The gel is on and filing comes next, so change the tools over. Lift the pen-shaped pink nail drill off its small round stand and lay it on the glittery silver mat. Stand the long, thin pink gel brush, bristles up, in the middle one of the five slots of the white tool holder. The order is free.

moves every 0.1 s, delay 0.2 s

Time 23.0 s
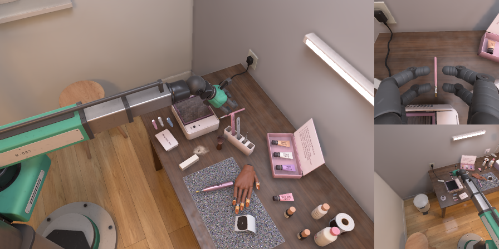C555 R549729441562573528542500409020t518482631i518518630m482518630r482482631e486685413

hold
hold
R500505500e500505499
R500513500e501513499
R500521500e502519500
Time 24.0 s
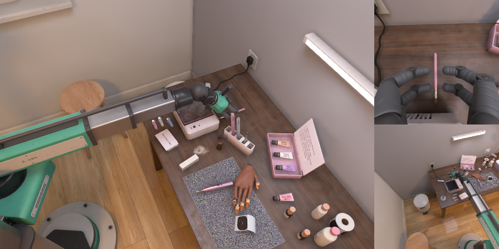C555 R550741441561574528542500409020t518482631i518518630m482518630r482482631e489695414

hold
hold
hold
hold
hold
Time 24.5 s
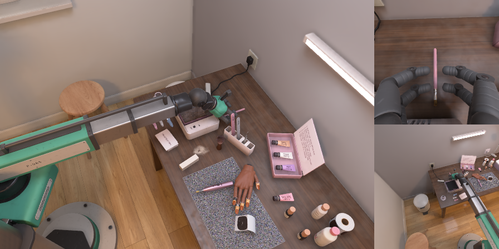C555 R550747441562573529542500409020t518482631i518518630m482518630r482482631e489702414

R500505502498500503500
R500509503497499506500
R501510502497499507500
R500508501497500506500
hold
hold
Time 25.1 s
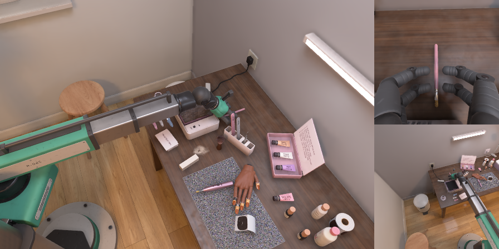C555 R550751442555579526542500409020t518482631i518518630m482518630r482482631e493702416

R500500500
hold
Rt500505500i500496500m500496500r500504500
Rt500506500r500505500
Ri500496500m500495500r500505500
Rt500503500i500496500m500496500r500505500
Rt500503500i500496500m500496500r500505500
